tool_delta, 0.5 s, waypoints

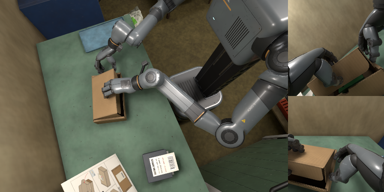R -195 764 367, 7 85 -53, -100 8 0, 46, tips 16 15 124, 26 77 125, 6 78 125, -15 79 121. L -152 727 251, -46 88 -6, 87 47 13, 45, tips 16 -16 124, 26 -78 125, 6 -78 124, -15 -78 121. Base. Camera 1657, -1 96 29, 100 1 0

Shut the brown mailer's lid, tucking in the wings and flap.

R497500508501499500502t498499499i500501500m500500500r500500500 L500505511500500500487t502498500i500501499m500500500r500501500 B500500500
